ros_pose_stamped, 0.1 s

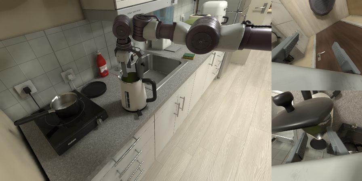R 657 -559 1148, 3 -20 -98, 32 93 -18, 57. L 308 -38 1400, 0 0 -100, 0 100 0, 104. Camera 625 64 1495, 0 -79 -61, -99 7 -9
right_pose: {position: {x: 0.6565, y: -0.5588, z: 1.1484}, orientation: {x: 0.157, y: 0.982, z: -0.097, w: 0.031}}
right_gripper: {position: 0.0572}
left_pose: {position: {x: 0.3077, y: -0.0379, z: 1.4003}, orientation: {x: 0.000, y: -1.000, z: -0.001, w: 0.001}}
left_gripper: {position: 0.1040}

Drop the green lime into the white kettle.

right_pose: {position: {x: 0.6597, y: -0.5429, z: 1.1881}, orientation: {x: 0.157, y: 0.982, z: -0.097, w: 0.032}}
left_pose: {position: {x: 0.3075, y: -0.0376, z: 1.4004}, orientation: {x: 0.000, y: -1.000, z: -0.001, w: 0.001}}
